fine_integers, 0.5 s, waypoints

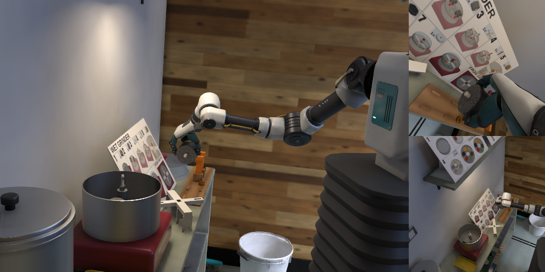R 443 -611 181, -25 -27 -93, 88 -46 -11, 70, tips 16 3 125, 24 88 125, 6 89 125, -10 42 57, -22 41 52. Base. Camera 763 957 692, -23 -94 -27, -97 21 8
44268,-61114,18085,25465,15782,-5539,6999,1559,347,12481,2413,8837,12534,631,8855,12499,-972,4177,5675,-2166,4095,5178,0,0,0

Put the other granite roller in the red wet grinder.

50833,-52650,25088,26714,14785,-6018,5548,1643,3797,12069,2275,7037,12424,574,7148,12200,-1072,4277,5575,-2166,4195,5078,-5,-3,3
